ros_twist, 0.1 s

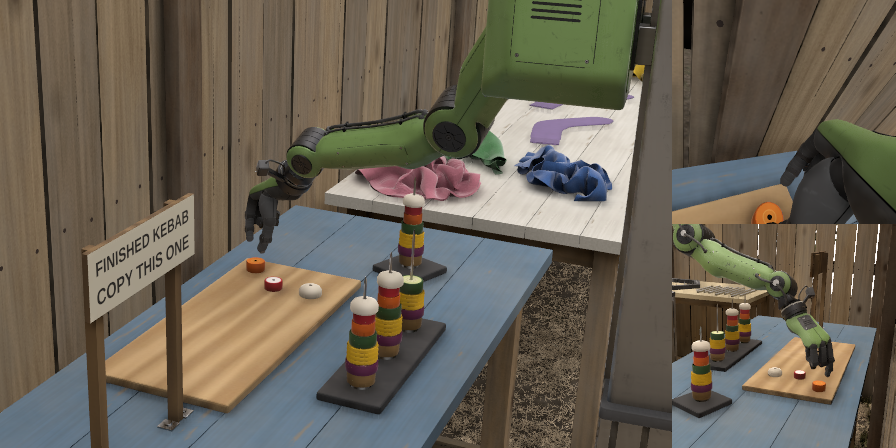R 585 -390 73, 15 14 -98, 68 -73 0, 25, tips 15 19 124, 15 75 126, 6 43 74, -10 40 66. Base. Camera -91 1356 802, 27 -90 -35, -95 -30 3

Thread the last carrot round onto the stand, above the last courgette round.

twist: {linear: {x: 0.000, y: 0.000, z: 0.000}, angular: {x: 0.00, y: 0.00, z: 0.00}}
gripper: {position: 0.025}
thumb: {thumb_x: 0.000, thumb_y: 0.000, thumb_z: 0.000}
index: {index_x: 0.000, index_y: 0.000, index_z: 0.000}
middle: {middle_x: 0.000, middle_y: 0.000, middle_z: 0.000}
ring: {ring_x: 0.000, ring_y: 0.000, ring_z: 0.000}
cmd_vel: {linear: {x: 0.000, y: 0.000}, angular: {z: 0.00}}
